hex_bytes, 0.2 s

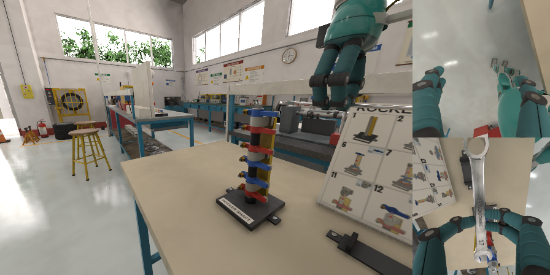R 211 23 255, -2 100 -1, -84 -2 -54, 12, tips 0 -16 129, 12 13 131, -12 12 131. L -366 -60 102, -1 100 0, 100 1 7, 126, tips 0 75 145, 12 -74 147, -12 -74 147. Base. Head 5 15. Camera 283, 0 26 97, 100 0 0

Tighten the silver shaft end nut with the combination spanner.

7748378027F4809798FFF800800800800800800800800800800800800800800800000800800800800800800800800800800800800800800
